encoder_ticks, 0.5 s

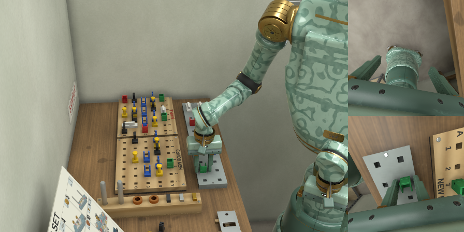R joints -21 20 13 116 62 -117 0, 235 -379 833, 0 0 -100, 59 -80 0, 34. L joints 14 -3 -35 102 66 -149 98, 346 43 899, 0 0 -100, 0 -100 0, 110. Torso joints 440. Base. Camera 1315 165 1774, -73 -45 -52, -52 85 0
1811,2272,2201,3368,2759,719,2046,34,2213,2012,1644,3211,2795,349,3168,110,440,0,0,2048

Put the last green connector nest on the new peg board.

1810,2274,2204,3375,2767,709,2053,0,2213,2012,1644,3211,2795,349,3168,110,440,0,0,2048
